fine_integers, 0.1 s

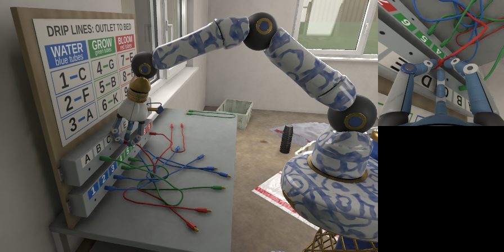R 683 -189 175, 30 -11 -95, 14 99 -7, 16, tips 0 -17 146, 14 8 146, -13 8 146. Base. Camera 608 530 529, -16 -90 -40, -98 18 0
68307,-18858,17510,1820,28191,-1350,1609,0,-1689,14623,1350,808,14639,-1344,773,14631,0,0,0

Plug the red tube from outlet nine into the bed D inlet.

68301,-18870,17458,1823,28182,-1341,2064,0,-1973,14749,1562,889,14700,-1540,899,14694,-24,9,1
